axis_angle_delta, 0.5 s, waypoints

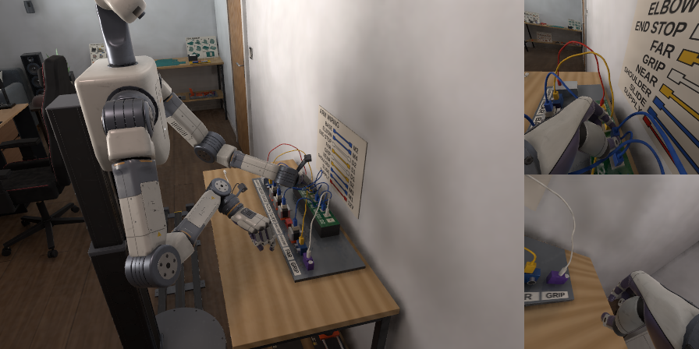R 380 -238 151, 19 -28 -94, 71 -62 33, 12, tips 15 28 124, 15 66 125, 6 43 74, -10 40 66, -21 39 59. L 667 123 113, 71 1 -71, 1 -100 0, 5, tips 13 -33 124, 16 -59 125, 6 -45 62, -10 -43 56, -22 -42 51. Base. Camera 212 -1040 850, 18 86 -48, 97 -22 -4

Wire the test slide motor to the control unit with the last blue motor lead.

right position: 0.0 0.0 0.0; rotation: 0.59 -0.35 -0.72 0.2; gripper: 1.2; thumb: 0.0 0.0 0.0; index: 0.0 0.0 0.0; middle: 0.0 0.0 0.0; ring: 0.0 0.0 0.0; little: 0.0 0.0 0.0
left position: -0.1 0.2 -0.5; rotation: -0.65 0.08 0.76 3.8; gripper: 0.0; thumb: 0.2 -1.2 -0.3; index: 0.2 1.1 -0.4; middle: 0.0 0.0 0.1; ring: 0.0 0.0 0.0; little: 0.0 0.0 0.0
base: 0.0 0.0 0.0
